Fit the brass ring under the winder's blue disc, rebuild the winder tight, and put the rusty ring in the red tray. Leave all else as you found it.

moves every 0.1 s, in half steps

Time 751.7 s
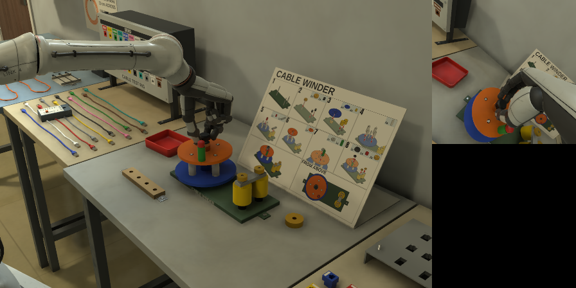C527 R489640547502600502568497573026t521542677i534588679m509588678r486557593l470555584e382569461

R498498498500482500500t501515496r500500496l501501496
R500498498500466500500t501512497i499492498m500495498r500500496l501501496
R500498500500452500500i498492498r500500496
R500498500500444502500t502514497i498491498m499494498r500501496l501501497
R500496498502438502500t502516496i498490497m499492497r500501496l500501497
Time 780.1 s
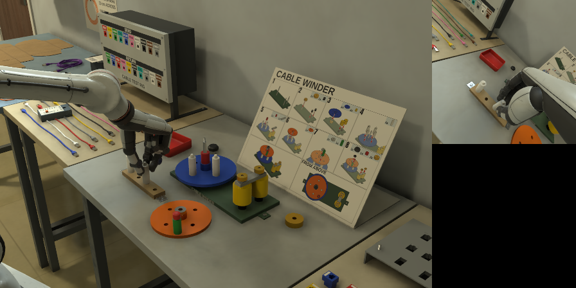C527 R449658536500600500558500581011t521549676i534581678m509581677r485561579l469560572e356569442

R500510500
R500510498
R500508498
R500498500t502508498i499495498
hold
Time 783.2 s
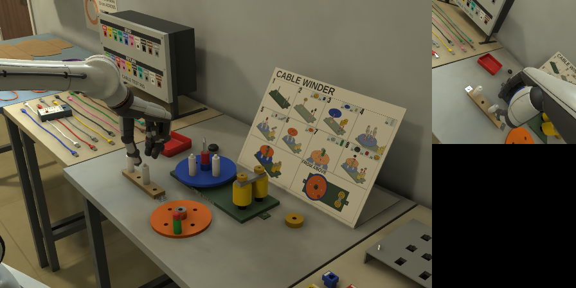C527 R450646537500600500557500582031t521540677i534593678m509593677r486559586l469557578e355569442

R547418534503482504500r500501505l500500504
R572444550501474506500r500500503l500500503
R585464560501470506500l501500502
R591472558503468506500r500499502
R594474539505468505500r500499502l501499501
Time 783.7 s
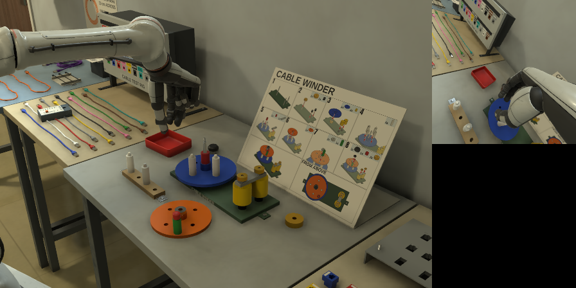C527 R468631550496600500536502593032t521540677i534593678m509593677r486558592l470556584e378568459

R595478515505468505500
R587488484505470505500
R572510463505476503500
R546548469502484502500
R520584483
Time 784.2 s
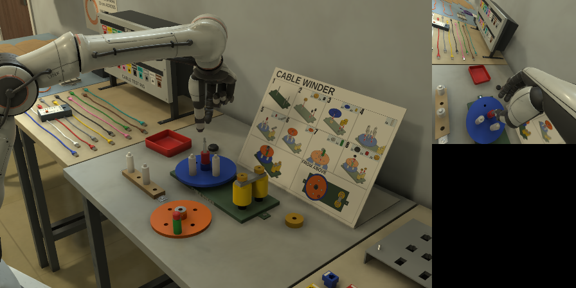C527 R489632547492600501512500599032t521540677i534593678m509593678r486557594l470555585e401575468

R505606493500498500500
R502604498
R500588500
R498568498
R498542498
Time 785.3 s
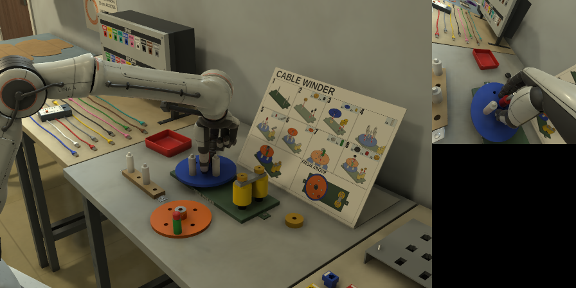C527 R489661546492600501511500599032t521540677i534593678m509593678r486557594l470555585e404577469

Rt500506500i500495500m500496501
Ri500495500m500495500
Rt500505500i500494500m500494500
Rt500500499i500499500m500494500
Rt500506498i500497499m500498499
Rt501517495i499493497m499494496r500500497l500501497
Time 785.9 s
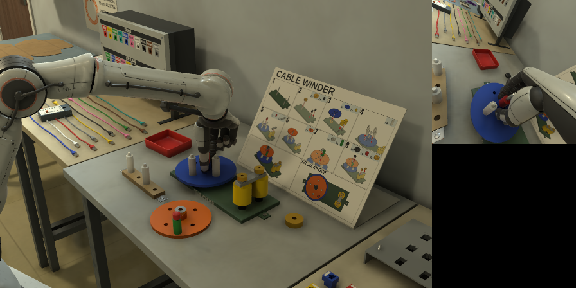C527 R489661546492600501511500599023t521543677i534587678m509587678r486557594l470555585e404577469

Rt503527492i498488496m499490495r500500496l501501496
Rt503529491i498487496m499488495r500500496
Rr500500496l501501496
R498496500r500500496
R498494500r500501496l501501497
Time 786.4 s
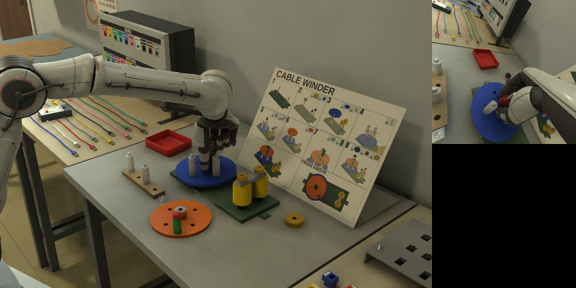C527 R489661546492600501511500599020t521546677i534587678m509587678r486557587l470557579e404577469

R498490500r500501496l500501497
R500486500
R500480498i497486495r500501496l500501497
R498478498
R498484500r499501497l500501497
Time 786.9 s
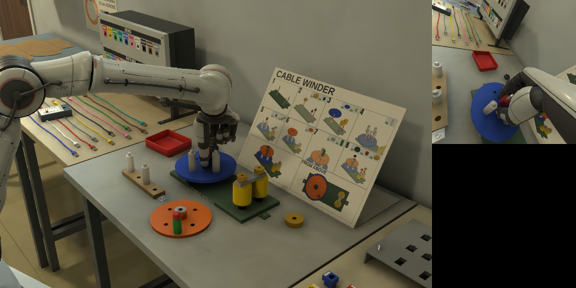C527 R489658546492600501511500599020t521546677i534587678m509587678r486559582l470558574e404576469

hold
Rr499502498l500501498
hold
R498492498
R498472498
R500450498
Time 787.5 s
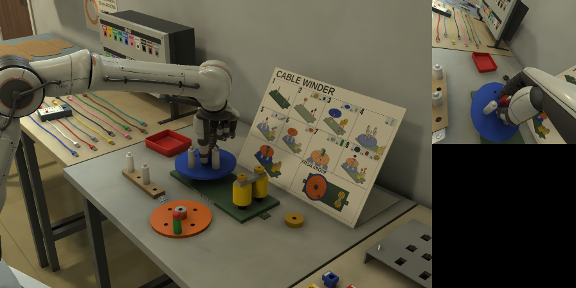C527 R489654546492600501511500599020t521546677i534587678m509587678r485560580l469559572e403576468

R500436498
R498430500
R498428500
R498428498
R499430494
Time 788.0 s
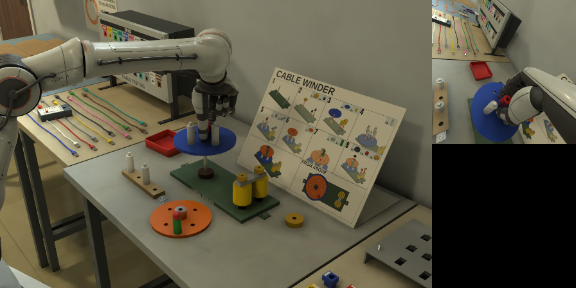C527 R489636546492600501511500599020t521546677i534587678m509587678r485560580l469559572e402576468

R498432486
R499440466
R500450441
R500470415
R500486399500498502500
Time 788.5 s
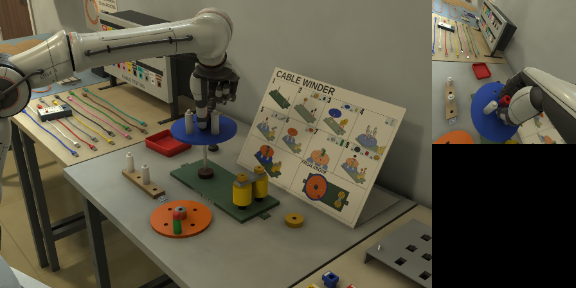C527 R490624534492600501512500599020t521546677i534587678m509587678r485560580l469559572e400574464

R501494393
R501496391
R501496391498498500500
R501498391
R505504392
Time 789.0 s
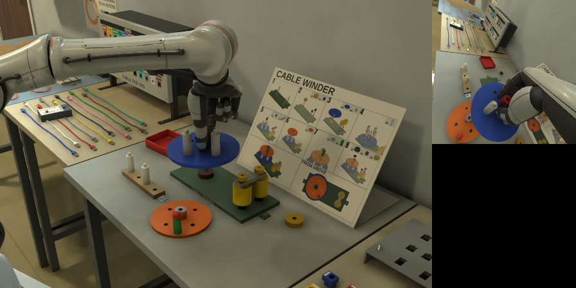C527 R490624502492600502510499599020t521546677i534587678m509587678r485560580l469559572e395572456

R507514396496498503500
R514530397
R521546404498498502500
R527562419
R533574431
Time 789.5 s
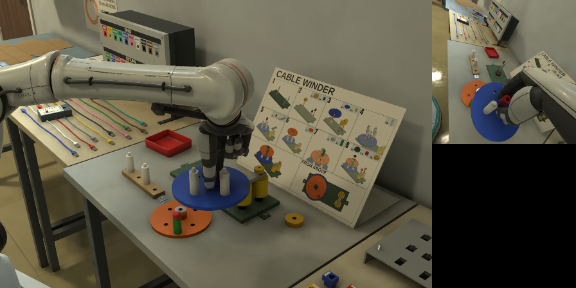C527 R496635476492600502509499600020t521546677i534587678m509587678r485560580l469559572e399573450

R536584442496498501500
R538588452
R536590458
R535586461
R526572470
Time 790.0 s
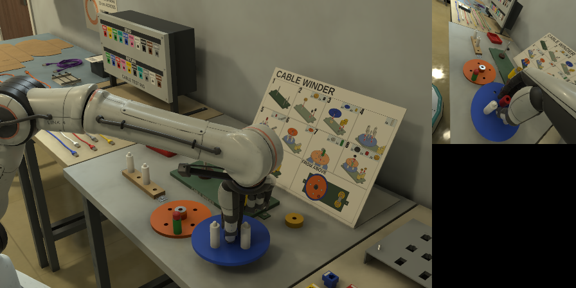C527 R506660464490600501508500600020t521546677i534587678m509587678r485560580l469559572e412579446

R516558482
R505538493
R500522500
hold
hold
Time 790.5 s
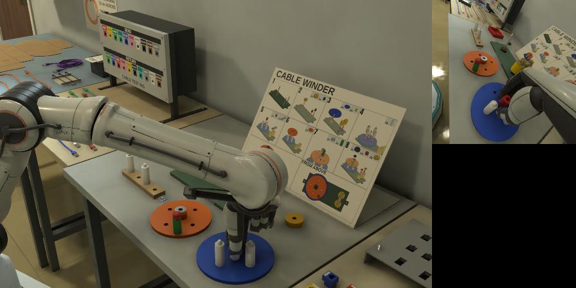C527 R508668462491600501508500600020t521546677i534587678m509587678r485560580l469559572e416581444

hold
R498498500
hold
R496498501
R496498503
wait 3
R498500500t501514496i499493498m500494498
R498500500500498500500t500501500i500499500m500499500
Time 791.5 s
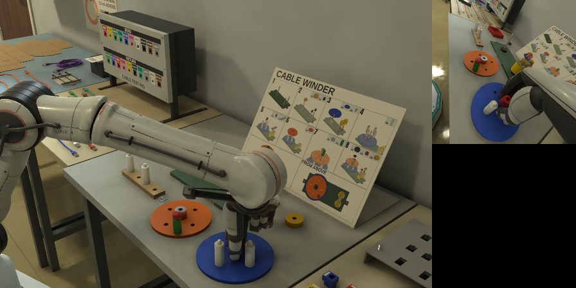C527 R507668462491600500508500600020t521546677i534587678m509587678r485560580l469559572e416581445

Rt500499500i500501500m500501500
R498500500500500500500t500498500i500502500m500502500
Rt500498500i500502500m500502500
R498496500t500498500i500503500m500503500
R498474500t500496500i500504500m500506500r500499502l501498504
R498446500m500504500r500497509l500498504
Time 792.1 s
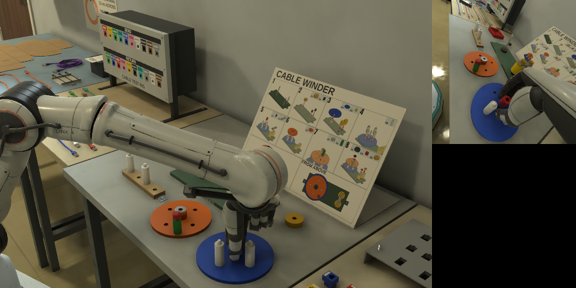C527 R507667462491600501508500600027t521542677i534591678m509590678r485560580l469559572e415581445

R496418501t500498500l501497508
R497402505r500499505l500499505
R494396517r500500503l501500504
R490404532500500500500r500500503l501500502
R486420557l501500502
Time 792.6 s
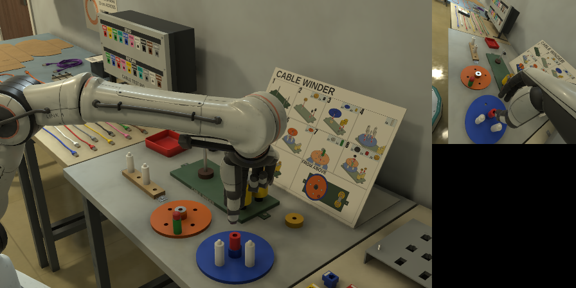C527 R507641466492600501508500600033t521539677i534593678m509594678r486557590l469557581e412579446

R481434576500502498500r500500503l500500502
R478444588r500500503l500500502
R477448590502502498500
R477456592502500498500l501499501
R475460594501500496500l501499501
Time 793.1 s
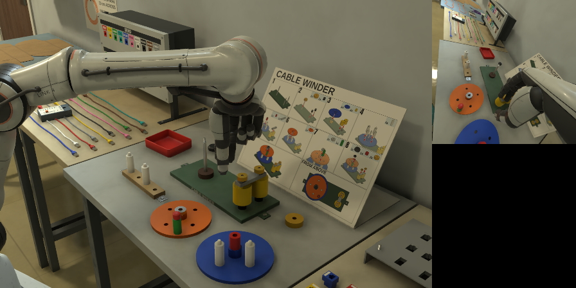C527 R502626489494600500509500600033t521539677i534593678m509594678r486557593l469556584e405575453

R475466596501502496500
R477474596501502496500
R478486598
R476496600501502496500
R476504600
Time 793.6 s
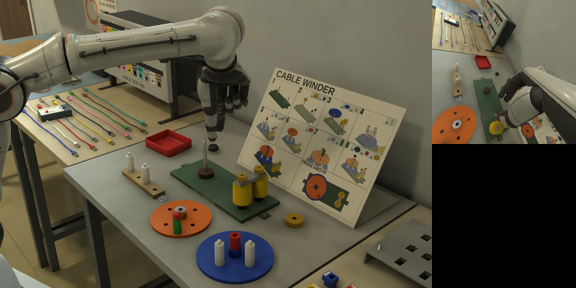C527 R496621516496600499510501599033t521539677i534593678m509594678r486557594l470555584e400574460

R476510600501502496500
R478518598
R477526594503500495500
R481548579503500495500
R486572559
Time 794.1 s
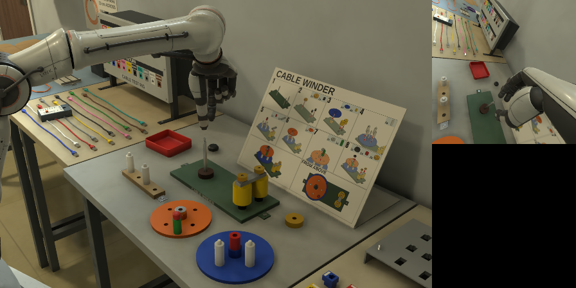C527 R490626540499600499511501599033t521539677i534593678m509594678r486557594l470555584e398574466

R492594531504502497500
R497602508
R500604498
R501596496
R499576496
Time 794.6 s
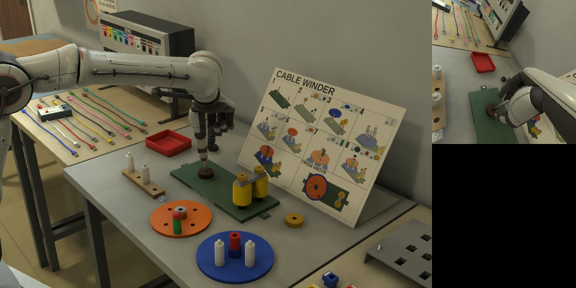C527 R489654547500600500512500599033t521540677i534593678m509594678r486557594l470555584e399574467

R499552496
R500524498
hold
hold
hold
R498498498
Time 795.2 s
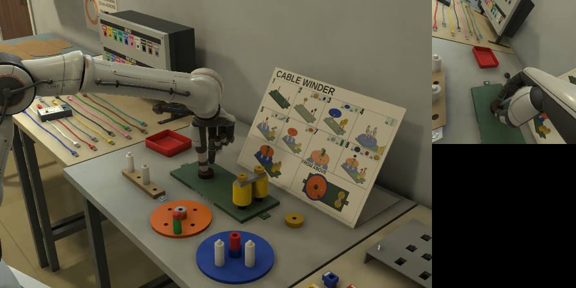C527 R489661547500600500512500599033t521540677i534593678m509594678r486557594l470555584e400575468

hold
hold
R499496496
hold
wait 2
R498502500t500495500i500505500m500504500
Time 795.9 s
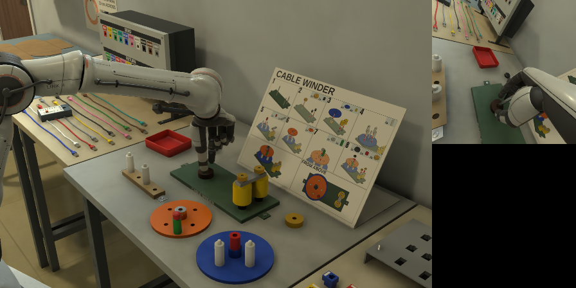C527 R489661546500600500512500599033t521539677i534593678m509594678r486557594l470555584e399574467

R498506500t500493500i500507500m500506500
R498508498m500506500
R498508498
R500508498
R500508498
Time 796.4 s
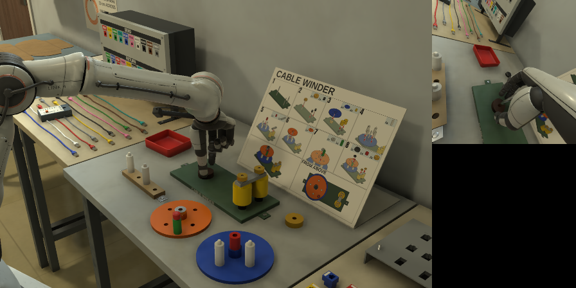C527 R489663546500600500512500599046t521533677i534600678m509600678r486557594l470555584e400575468

R498508498
R498508498
R498508500
R500508500
R500508500
